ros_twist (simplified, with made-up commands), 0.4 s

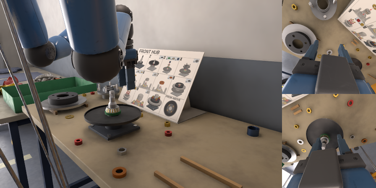R 386 82 171, 6 0 -100, -17 -98 -1, 55. L 462 399 186, 14 7 -99, 43 -90 0, 68. Base. Camera -62 -528 341, 62 74 -26, 76 -65 -2

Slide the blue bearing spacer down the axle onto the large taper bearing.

right_twist: {linear: {x: 0.154, y: -0.175, z: -0.049}, angular: {x: -0.01, y: -0.22, z: 0.25}}
right_gripper: {position: 0.055}
left_twist: {linear: {x: 0.000, y: 0.000, z: 0.000}, angular: {x: 0.00, y: 0.00, z: 0.00}}
left_gripper: {position: 0.068}
cmd_vel: {linear: {x: 0.000, y: 0.000}, angular: {z: 0.000}}
